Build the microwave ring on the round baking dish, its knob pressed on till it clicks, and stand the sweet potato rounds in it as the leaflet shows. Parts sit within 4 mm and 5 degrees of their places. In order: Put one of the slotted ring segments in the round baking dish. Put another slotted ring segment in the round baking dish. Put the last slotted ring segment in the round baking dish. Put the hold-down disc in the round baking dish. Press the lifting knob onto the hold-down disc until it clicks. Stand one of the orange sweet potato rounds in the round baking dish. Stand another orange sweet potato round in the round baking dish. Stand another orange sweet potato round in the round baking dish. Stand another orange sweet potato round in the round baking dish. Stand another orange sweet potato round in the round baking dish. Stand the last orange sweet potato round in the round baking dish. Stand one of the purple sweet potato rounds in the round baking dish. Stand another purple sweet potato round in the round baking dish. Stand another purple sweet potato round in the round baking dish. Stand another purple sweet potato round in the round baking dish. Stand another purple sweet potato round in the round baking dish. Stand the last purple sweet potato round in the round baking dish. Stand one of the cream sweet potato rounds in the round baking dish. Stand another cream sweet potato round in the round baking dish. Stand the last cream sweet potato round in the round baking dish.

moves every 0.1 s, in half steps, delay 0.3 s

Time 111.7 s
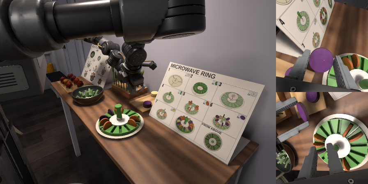C526 R494580424488588546548546425019e521500339 L503588443561558446431507428046e426527529

R533520535523484493500 L514494473481496489500
R517530539516490497500 L511498486488498493500
R501532533508494498500
R494522519 L500500500
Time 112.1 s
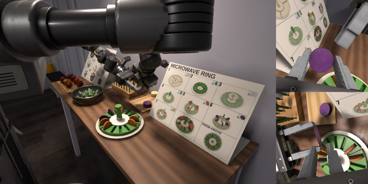C526 R504579428484579559560555442019e521505327 L505584435570540441435501424046e422539528

R495506507
hold
hold
hold
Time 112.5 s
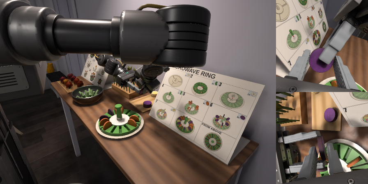C526 R505585434483576563563558448019e521512330 L506584434571536440436500423046e422543526

L500500500
R500500500500500500487
hold
hold
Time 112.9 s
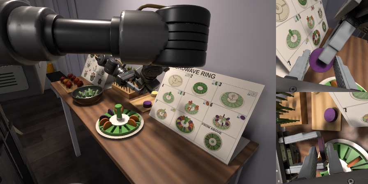C526 R505584433483576563563558448019e521512330 L506584433571536440436500423046e422543526

hold
R498500501
R498500501500500500497
L500500500500500500514
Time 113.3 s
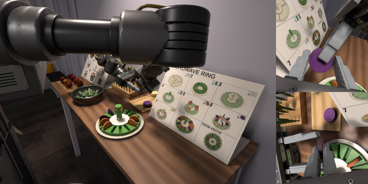C526 R505584433483576563563557448007e521513330 L506584433571536440436500423046e422543526

hold
R498500501500500500506
R500500500
R500492491499500498500 L496500506502498504500
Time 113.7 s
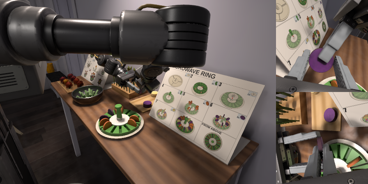C526 R505584433483576563563557448006e521513330 L506584433571536440436500423049e422543526

R502478477496498495500 L486498518504496509500
R490478462488492490500 L486504527506494517500
R471492454481486485500 L495516531511492526500
R453508454476482483500 L506526535512490530500
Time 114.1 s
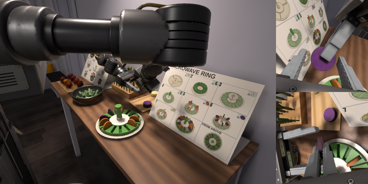C526 R505583432484577562563556447006e521512330 L505584434571538441437499423060e422542526

R448518457473480482500e501460542 L514532538513488531500
R444524458473480482500e498462559 L518536536515486531500
R442526459473480482500 L519534535515486531500
R439528458471478483500 L518534536515486531500
